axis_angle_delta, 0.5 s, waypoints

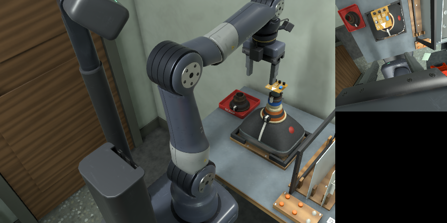R 389 -1 375, -1 1 -100, 0 -100 -1, 70. Camera -309 -427 960, 45 60 -66, 72 -69 -13

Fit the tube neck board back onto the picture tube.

done
